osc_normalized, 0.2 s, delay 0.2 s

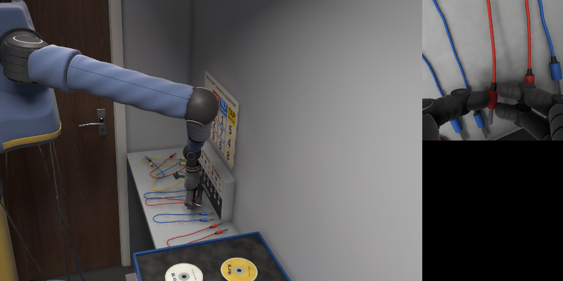R 671 -277 27, 4 -5 -100, 70 71 -1, 7, tips 0 -15 158, 15 14 159, -15 14 160. Base. Camera -64 -1661 1144, 45 77 -45, 88 -48 6

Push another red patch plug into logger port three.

[-0.066, 0.102, 0.267, 0.016, 0.011, 0.065, 1.00, 0.000, 0.000, 0.000, 0.000, 0.000, 0.000, 0.000, 0.000, 0.000, 0.000, 0.000, 0.000]
